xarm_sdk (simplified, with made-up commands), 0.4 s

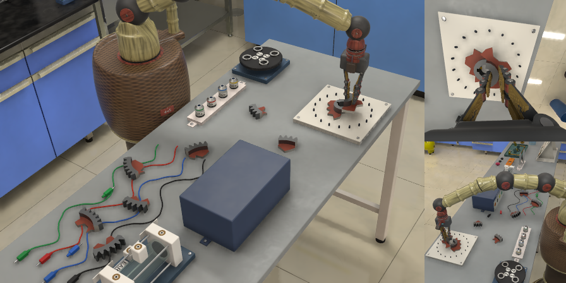R 659 538 90, 0 0 -100, 88 48 0, 16. Base. Camera 1888 -788 1304, -68 40 -62, 55 83 -7
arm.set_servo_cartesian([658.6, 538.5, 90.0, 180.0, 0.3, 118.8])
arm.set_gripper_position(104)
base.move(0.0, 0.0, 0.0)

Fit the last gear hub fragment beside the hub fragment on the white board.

arm.set_servo_cartesian([658.8, 539.2, 83.2, 180.1, 0.3, 117.6])
arm.set_gripper_position(75)
base.move(0.1, 0.1, 0.0)
